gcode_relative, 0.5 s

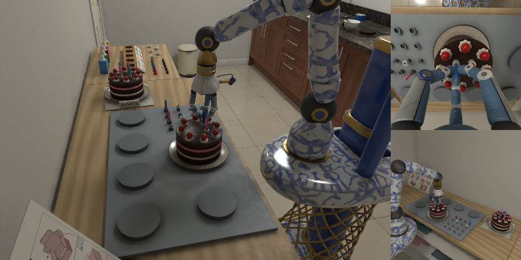R 415 -100 157, 1 0 -100, 49 87 1, 8, tips 0 -12 146, 11 6 146, -10 6 146. Base. Camera 631 716 645, -19 -82 -55, -98 21 2

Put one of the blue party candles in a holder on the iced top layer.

G91 G1 X0.0 Y0.0 Z0.0 A0.0 B0.0 C0.0 S17.6
M100 (thumb) 0.0 -5.2 0.3
M100 (index) 2.9 1.9 0.4
M100 (middle) -4.1 2.7 0.5
